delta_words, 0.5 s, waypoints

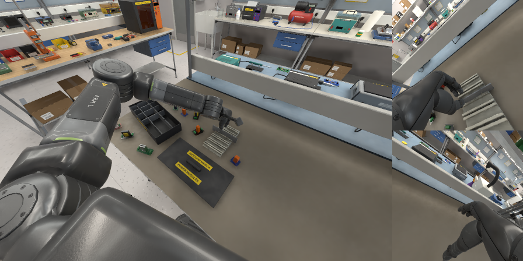R 534 249 107, 0 100 0, 79 0 62, 96, tips 15 -12 123, 21 106 124, 4 106 125, -13 107 122, -28 104 102. L 131 486 439, 3 100 5, -60 6 -80, 11, tips 15 -34 125, 24 -59 126, 6 -60 126, -10 -40 66, -22 -39 59. Base. Head 23 49. Camera 1421, -1 76 65, 100 1 0

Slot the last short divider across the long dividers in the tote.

R left 1 up 2 away 1 tipaway 0 L right 13 down 15 near 4 cw 3 close 1t500500500i500500500m500500500r500500500l501500499 B500500500
